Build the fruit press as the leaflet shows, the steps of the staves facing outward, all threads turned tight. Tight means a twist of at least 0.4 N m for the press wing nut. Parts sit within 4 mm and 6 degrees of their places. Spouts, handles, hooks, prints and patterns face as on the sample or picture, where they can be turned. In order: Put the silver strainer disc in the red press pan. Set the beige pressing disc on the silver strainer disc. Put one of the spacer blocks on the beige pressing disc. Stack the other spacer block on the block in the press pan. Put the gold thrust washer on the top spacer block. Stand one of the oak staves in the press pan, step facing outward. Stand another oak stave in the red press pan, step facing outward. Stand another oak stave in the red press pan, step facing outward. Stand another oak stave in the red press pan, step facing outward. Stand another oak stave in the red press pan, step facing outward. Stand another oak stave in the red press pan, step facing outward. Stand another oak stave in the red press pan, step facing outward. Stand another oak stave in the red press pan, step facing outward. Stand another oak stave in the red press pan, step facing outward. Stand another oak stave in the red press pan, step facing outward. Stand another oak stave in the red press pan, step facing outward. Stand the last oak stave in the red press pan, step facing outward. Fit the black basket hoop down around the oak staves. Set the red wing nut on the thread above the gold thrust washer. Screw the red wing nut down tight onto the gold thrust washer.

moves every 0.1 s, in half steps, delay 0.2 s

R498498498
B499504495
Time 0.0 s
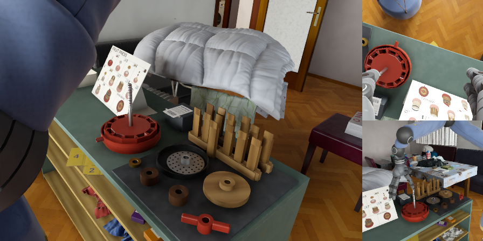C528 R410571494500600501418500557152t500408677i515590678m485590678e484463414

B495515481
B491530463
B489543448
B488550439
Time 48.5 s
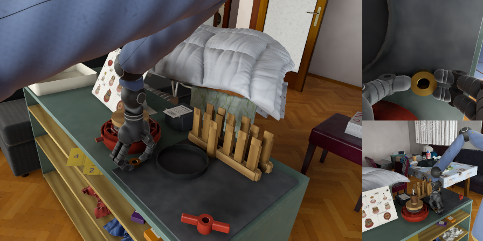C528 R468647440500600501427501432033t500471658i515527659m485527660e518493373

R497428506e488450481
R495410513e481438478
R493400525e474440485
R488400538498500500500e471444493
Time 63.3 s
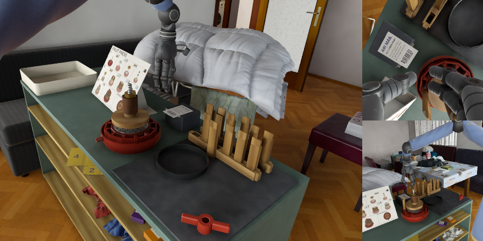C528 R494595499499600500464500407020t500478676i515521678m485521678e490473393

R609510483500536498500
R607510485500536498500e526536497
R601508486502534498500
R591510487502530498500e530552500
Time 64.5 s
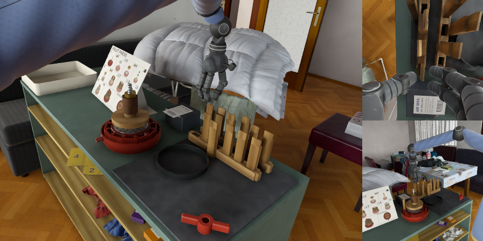C528 R536603493500600501424501435020t500478676i515521678m485521678e506490388

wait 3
R496514500500500498500
R496530500t500503500i500497500m500497500
R496536500t500504500i500496500m500496500
R498528500m500496500
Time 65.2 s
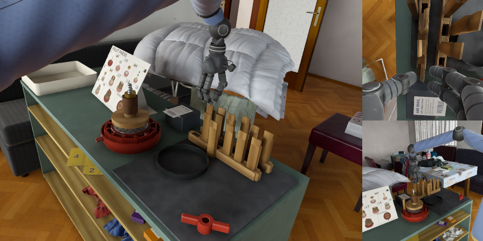C528 R536605493501600501424501435020t500478676i515521678m485521678e506490388

R496518498t500504500i500496500m500496500
R496506498t500504500i500496500m500496500
Ri500496500m500496500
Rt500504500i500496500m500496500
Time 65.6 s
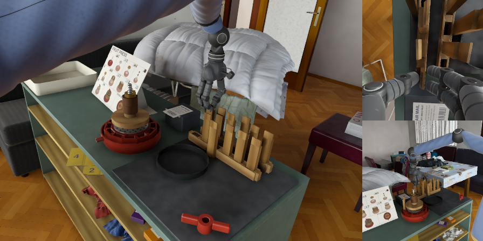C528 R536611493501600501424501435011t500483676i515517678m485516678e507494389

Rt500504500i500496500m500496500
Rt500499500i500499500m500499500
R498494500t500510495i500492496m500492496
R498482500t500521489i500484492m500484492
R496462500t500529484i500478489m500478489
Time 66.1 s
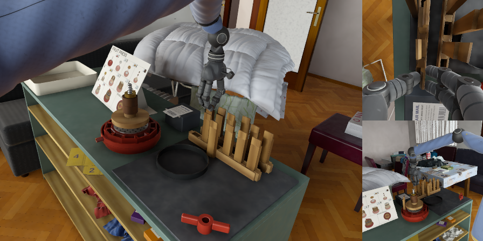C528 R536610493501600501424501435006t500484677i515513678m485513678e508494388

R494436501500498500500
R488416499500494500500
R468410504498490500500
R445418509498486500500
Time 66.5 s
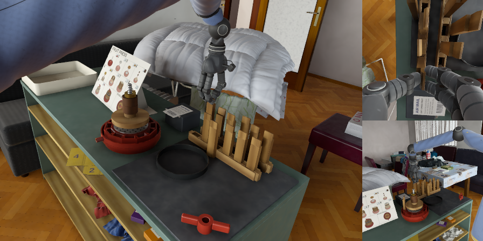C528 R536601494501600501425501434002t500487675i515512677m485512677e506490388

R421438513498484502500
R407458515498484502500e467468514
R399478514498484500500e468476518
R397486516498486500500e470484520
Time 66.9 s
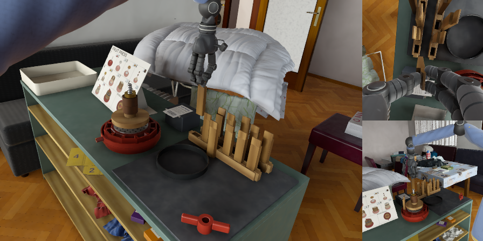C528 R523586495500600501432501426002t500487675i515512677m485512677e501479387

R395492514498486502500e472492521
R395492516498484502500
R395494516498484502500
R395494516498484502500
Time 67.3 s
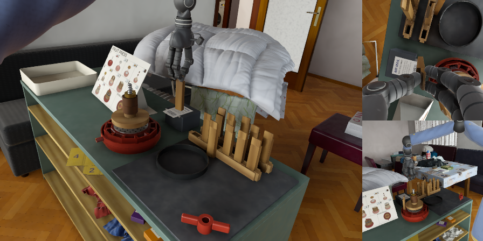C528 R502584499500600499441500419002t500487675i515512677m485512677e494474390

R397498514498484502500
R397504514500486502500
R411520511500486502500
R428536506498486500500
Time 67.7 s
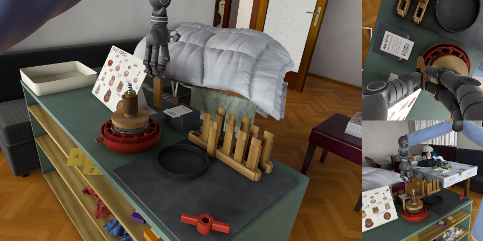C528 R480583502499600498451498413002t500487675i515512677m485512677e488472394

R454540501498490500500
R474534499500494502500
R492516499
hold
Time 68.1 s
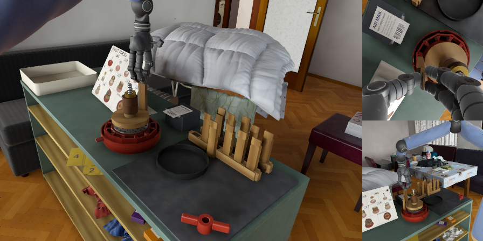C528 R467591503500600497459497409002t500487675i515512677m485512677e484474399

hold
hold
hold
R498504498
R498510498502500500500
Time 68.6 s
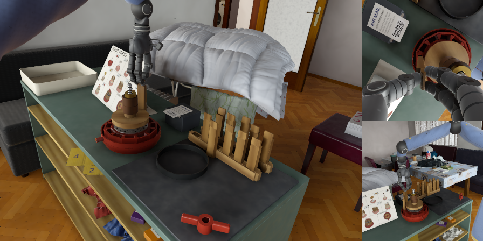C528 R466592503499600498459498409002t500487675i515512677m485512677e485476399

R500516498
R500518498
R498518498e497510510
R496516500e495506509
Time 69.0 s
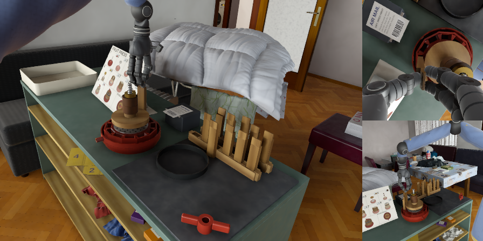C528 R466595503499600499459498409002t500487675i515512677m485512677e486477399

Re497508508
R498502498
hold
hold
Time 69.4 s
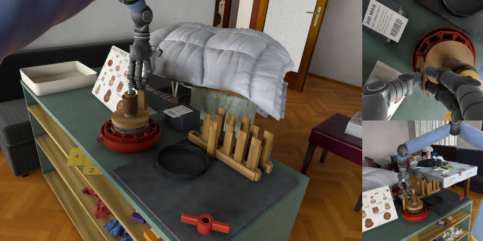C528 R466598503499600499459498409002t500487675i515512677m485512677e486478400

hold
hold
R498514500t500514494i500489496m500489496
R498532500t500499500i500499500m500499500
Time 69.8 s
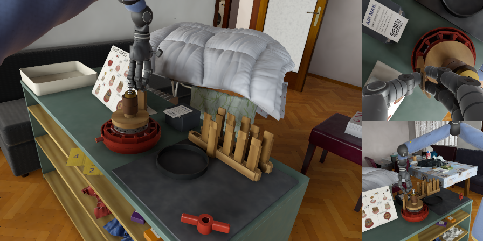C528 R466598503499600499459498409002t500487675i515512677m485512677e486478400

R498534500t500499500i500501500m500501500
R498522500t500498500i500503500m500503500
R498508498t500498499i500503499m500503499
R498498498t500501499i500499499m500499499
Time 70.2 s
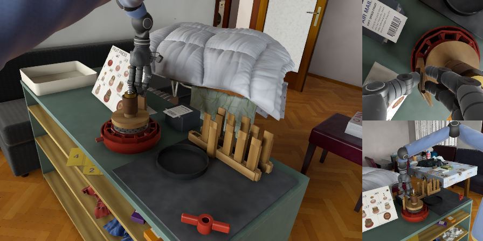C528 R466604503499600499459498409006t500485676i515513678m485513678e487482401

R498478498t500495500i500504500m500505500
R502458498500502498500t500495501i500505501
R525442491500506498500t500495501i500506501m500506501
R550442480500510500500t500497501
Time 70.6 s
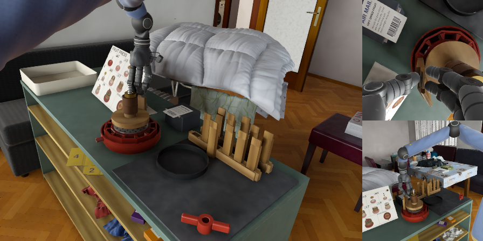C528 R467602503499600499459499409011t500482675i515516677m485516677e488481401

R579460471500512500500
R597486464500514500500
R604504464500514500500
R602508464500514500500
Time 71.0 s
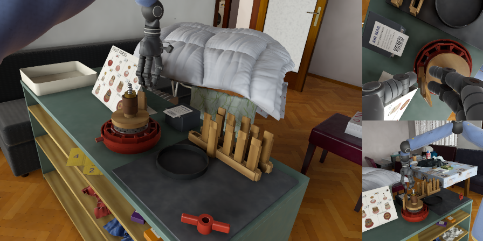C528 R479593498499600499452499412020t500478676i515520678m485520678e491476394

R602508464500514498500e538510465
R600506464502514498500e534508468
R600506464502514498500
R602508464500514498500
